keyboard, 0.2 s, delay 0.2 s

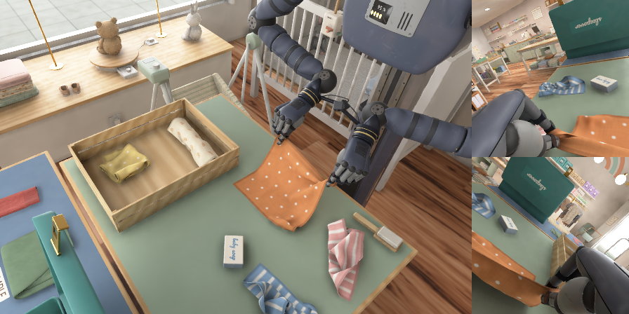R 162 689 731, -32 92 -25, -70 -40 -59, 0, tips 13 41 125, 16 52 126, 7 45 63, -10 43 56, -22 42 51. L 281 689 570, -42 88 -21, 22 32 92, 0, tips 12 -41 125, 17 -52 126, 6 -45 63, -10 -43 56, -22 -42 51. Base. Camera 1604, 2 72 69, 100 -3 0

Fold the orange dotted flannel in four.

-
